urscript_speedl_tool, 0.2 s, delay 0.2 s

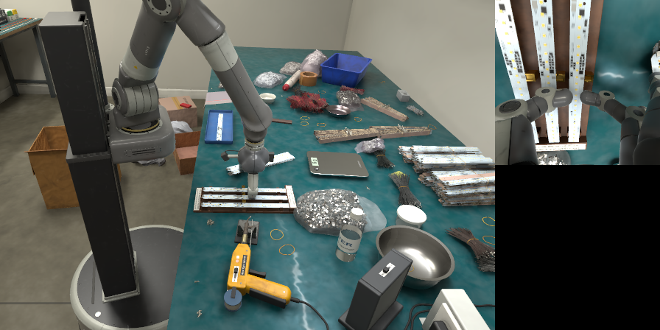R 45 703 948, 0 100 6, -3 -6 100, 10, tips 0 -19 158, 30 111 168, 0 14 160, -30 110 168. Base. Camera 727, 2 54 84, 100 -5 0

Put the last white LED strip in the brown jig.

speedl(in_tool([-0.002, -0.001, -0.001, 0.00, 0.00, 0.00]), a=5)
rq_move(218)
set_thumb([0.000, -0.023, 0.001])
set_index([0.000, 0.011, -0.007])
set_middle([0.000, 0.022, -0.001])
set_ring([0.000, 0.012, -0.009])
set_base([0.000, 0.000, 0.00])
